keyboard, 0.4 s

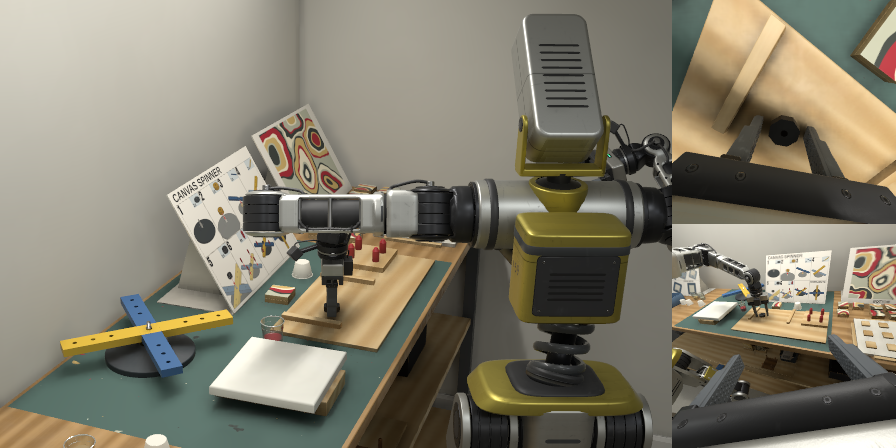R 530 602 1896, -94 34 -2, -6 -11 99, 110. L 0 851 1750, 0 100 0, -3 0 100, 54. Base. Camera 877, 0 35 94, 100 -1 0

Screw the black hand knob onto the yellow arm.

L> f1 x40
